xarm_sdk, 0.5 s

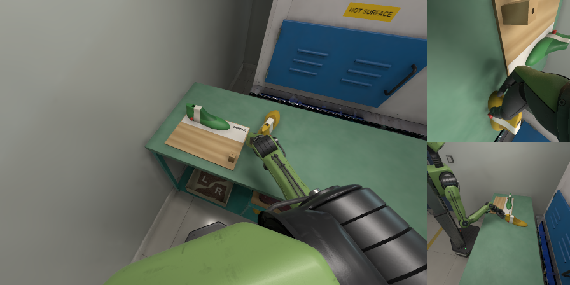R 449 -379 40, 25 -81 -53, 71 53 -47, 15, tips 15 26 125, 14 68 126, 7 43 74, -10 40 66. Base. Camera 118 -23 657, 53 -18 -83, -31 -95 0
arm.set_servo_cartesian([448.9, -379.4, 40.0, -138.8, 44.8, 158.7])
arm.set_gripper_position(136)
arm.move_thumb(14.9, 25.5, 124.5)
arm.move_index(14.5, 68.3, 125.8)
arm.move_middle(6.6, 43.4, 73.9)
arm.move_ring(-10.0, 39.9, 65.9)
base.move(0.0, 0.0, 0.0)

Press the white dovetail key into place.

arm.set_servo_cartesian([417.1, -374.6, 64.8, -153.2, 46.3, 138.5])
arm.set_gripper_position(132)
arm.move_thumb(14.9, 25.9, 124.6)
arm.move_index(14.4, 68.4, 124.8)
arm.move_middle(5.7, 43.2, 73.6)
arm.move_ring(-10.0, 39.9, 66.0)
